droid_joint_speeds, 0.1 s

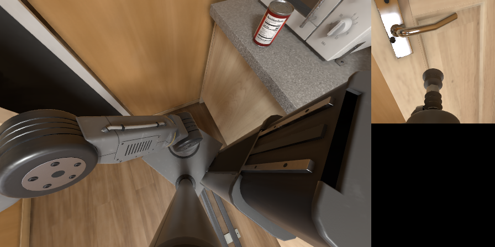R joints -60 36 21 58 -97 106 -89, 410 449 1062, 88 -46 -7, 46 89 -5, 40. Torso joints 218. Base. Camera -27 107 1248, 21 -30 -93, -81 -58 0

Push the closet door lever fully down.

[-0.07, 0.21, -0.06, -0.37, -0.09, -0.05, -0.31, 0.00, 0.000, 0.000, 0.000, 0.00]
